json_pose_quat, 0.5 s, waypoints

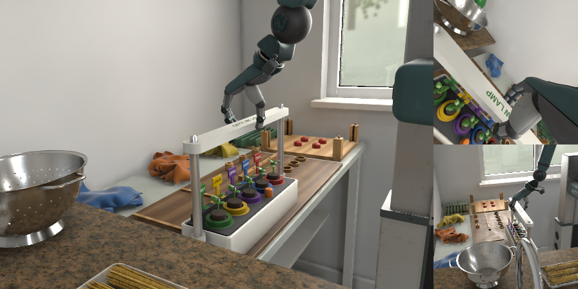R -26 -424 264, -17 -1 -99, 1 -100 1, 50, tips 15 14 124, 21 79 125, 4 79 125. Base. Camera 655 -33 427, -79 -55 -26, -56 83 -4
{"arm": {"position": [-0.026, -0.424, 0.264], "rotation": [0.003, 0.996, 0.003, -0.084], "gripper": 0.050, "thumb": [0.015, 0.014, 0.124], "index": [0.021, 0.079, 0.125], "middle": [0.004, 0.079, 0.125]}, "base": [0.000, 0.000, 0.000]}

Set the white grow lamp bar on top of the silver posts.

{"arm": {"position": [-0.020, -0.398, 0.334], "rotation": [-0.018, 0.997, 0.005, -0.079], "gripper": 0.060, "thumb": [0.015, 0.009, 0.124], "index": [0.021, 0.085, 0.125], "middle": [0.004, 0.084, 0.125]}}
